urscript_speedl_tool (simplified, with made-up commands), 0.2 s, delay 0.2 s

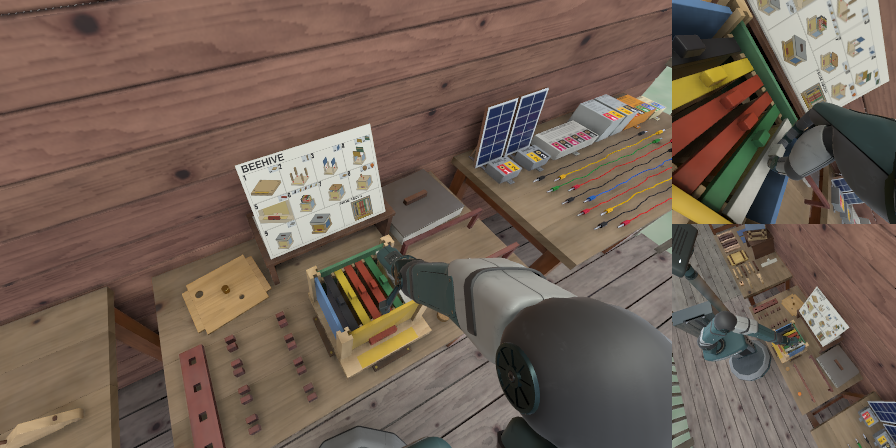R 155 702 374, 30 94 14, -44 1 90, 8, tips 16 30 124, 15 62 125, 7 45 62. Base. Head 70 53. Camera 873, 0 80 61, 100 0 0

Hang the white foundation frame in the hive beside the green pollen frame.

speedl(in_tool([-0.002, 0.000, 0.000, 0.00, 0.00, -0.01]), a=5)
rq_move(255)
set_thumb([0.000, 0.000, 0.000])
set_index([0.000, 0.000, 0.000])
set_middle([0.000, 0.000, 0.000])
set_base([0.000, 0.000, 0.00])
set_head([0.00, 0.00])
